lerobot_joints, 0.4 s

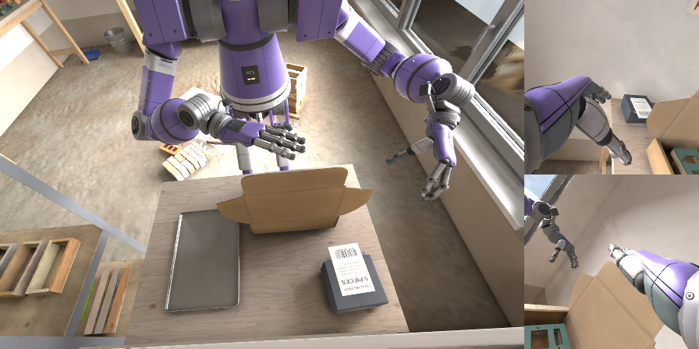R joints 39 32 -40 135 34 -45 11, 399 54 263, 38 54 -75, 43 61 66, 31, tips 58 103 74, 27 143 97, 5 154 102, -17 144 99. L joints 1 47 28 108 83 -55 19, 435 364 191, 24 -66 -71, -96 -26 -9, 96, tips 15 12 123, 21 -106 124, 4 -106 125, -13 -107 122. Torso joints 497. Base. Camera 743 50 690, -58 -6 -81, 4 99 -10
{"right_j1.pos": 38.7, "right_j2.pos": 31.9, "right_j3.pos": -39.6, "right_j4.pos": 134.9, "right_j5.pos": 34.3, "right_j6.pos": -45.0, "right_j7.pos": 10.7, "right_grip.pos": 32, "right_thumb_x.pos": 58.4, "right_thumb_y.pos": 103.0, "right_thumb_z.pos": 73.9, "right_index_x.pos": 26.6, "right_index_y.pos": 143.3, "right_index_z.pos": 97.3, "right_middle_x.pos": 4.5, "right_middle_y.pos": 153.7, "right_middle_z.pos": 102.1, "right_ring_x.pos": -17.3, "right_ring_y.pos": 143.5, "right_ring_z.pos": 99.1, "left_j1.pos": 0.9, "left_j2.pos": 47.1, "left_j3.pos": 27.6, "left_j4.pos": 107.8, "left_j5.pos": 83.1, "left_j6.pos": -55.5, "left_j7.pos": 18.5, "left_grip.pos": 100, "left_thumb_x.pos": 15.0, "left_thumb_y.pos": 12.0, "left_thumb_z.pos": 123.1, "left_index_x.pos": 21.1, "left_index_y.pos": -105.7, "left_index_z.pos": 124.2, "left_middle_x.pos": 4.0, "left_middle_y.pos": -106.2, "left_middle_z.pos": 125.3, "left_ring_x.pos": -12.5, "left_ring_y.pos": -106.8, "left_ring_z.pos": 121.6, "t1.pos": 497.0, "forward.pos": 0.0, "left.pos": 0.0, "turn_left.pos": 0.0}

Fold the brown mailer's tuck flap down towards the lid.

{"right_j1.pos": 45.1, "right_j2.pos": 31.6, "right_j3.pos": -41.9, "right_j4.pos": 122.9, "right_j5.pos": 41.7, "right_j6.pos": -38.3, "right_j7.pos": 5.1, "right_grip.pos": 31, "right_thumb_x.pos": 55.7, "right_thumb_y.pos": 104.2, "right_thumb_z.pos": 74.2, "right_index_x.pos": 26.8, "right_index_y.pos": 143.2, "right_index_z.pos": 97.4, "right_middle_x.pos": 4.6, "right_middle_y.pos": 154.2, "right_middle_z.pos": 101.1, "right_ring_x.pos": -17.3, "right_ring_y.pos": 144.8, "right_ring_z.pos": 97.8, "left_j1.pos": 0.7, "left_j2.pos": 47.0, "left_j3.pos": 27.8, "left_j4.pos": 107.9, "left_j5.pos": 83.1, "left_j6.pos": -55.5, "left_j7.pos": 18.5, "left_grip.pos": 100, "left_thumb_x.pos": 15.0, "left_thumb_y.pos": 12.0, "left_thumb_z.pos": 123.1, "left_index_x.pos": 21.1, "left_index_y.pos": -105.7, "left_index_z.pos": 124.2, "left_middle_x.pos": 4.0, "left_middle_y.pos": -106.2, "left_middle_z.pos": 125.3, "left_ring_x.pos": -12.5, "left_ring_y.pos": -106.8, "left_ring_z.pos": 121.6, "t1.pos": 497.0, "forward.pos": -0.1, "left.pos": 0.0, "turn_left.pos": 0.0}
